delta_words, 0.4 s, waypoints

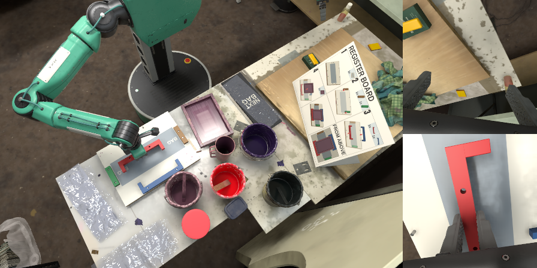R -246 991 309, 0 100 0, 54 0 -84, 19. L 549 847 947, 42 91 -5, 12 -1 99, 110. Base. Camera 1056, 1 93 37, 100 -1 0

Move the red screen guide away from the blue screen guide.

R left 13 down 1 away 69 tipaway 1 tipright 1 close 19 L right 0 cw 1 B500500500
